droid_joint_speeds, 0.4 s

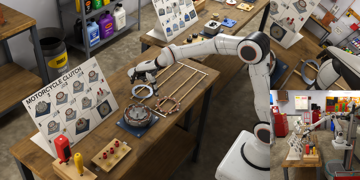R joints 4 21 103 1 23 -15, 721 -19 48, 0 0 -100, 100 -1 0, 99, tips 21 -15 175, 21 148 176, 9 62 105, -14 57 94, -30 55 84. Torso joints 474. Base. Camera -9 1026 1108, 46 -61 -65, -80 -61 0

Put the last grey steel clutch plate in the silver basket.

[-0.02, 0.12, -0.06, -0.27, -0.08, 0.44, 0.35, 0.000, 0.018, 0.005, 0.000, -0.021, 0.005, 0.000, 0.000, 0.000, 0.000, 0.000, 0.000, 0.000, 0.000, 0.000, 0.000, 0.000, 0.000, 0.000]
